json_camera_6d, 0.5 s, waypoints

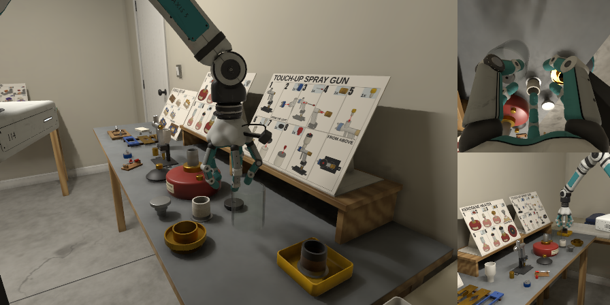R 4 63 663, 2 96 30, -100 0 9, 63, tips 0 -40 146, 37 -12 147, 23 32 147, -23 32 147, -37 -12 147. Camera 402, -1 -95 -30
{"arm": {"position": [0.004, 0.063, 0.663], "rotation": [-0.083, 0.296, -0.952, -0.996, -0.004, 0.086], "gripper": 0.063, "thumb": [0.000, -0.040, 0.146], "index": [0.037, -0.012, 0.147], "middle": [0.023, 0.032, 0.147], "ring": [-0.023, 0.032, 0.147], "little": [-0.037, -0.012, 0.147]}}

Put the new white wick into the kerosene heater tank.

{"arm": {"position": [-0.069, 0.065, 0.730], "rotation": [0.035, 0.296, -0.955, -0.999, 0.022, -0.030], "gripper": 0.063, "thumb": [0.000, -0.039, 0.146], "index": [0.037, -0.012, 0.147], "middle": [0.023, 0.032, 0.147], "ring": [-0.023, 0.032, 0.146], "little": [-0.037, -0.012, 0.147]}}
